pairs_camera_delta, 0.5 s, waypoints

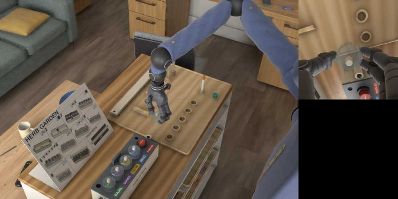R 38 76 1766, 0 73 69, 65 52 -56, 46, tips 0 -34 177, 15 34 178, -15 34 178. Base. Camera 1407, 0 -73 -68

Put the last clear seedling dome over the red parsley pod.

position x=-56 y=+52 z=-98 rotation rx=-0.3 ry=-0.1 rz=+0.0 grip=-15 thumb thumb_x=+0 thumb_y=+12 thumb_z=-3 index index_x=+0 index_y=-10 index_z=-2 middle middle_x=+0 middle_y=-10 middle_z=-2 | base forward=+0 left=+0 turn_left=+0.0
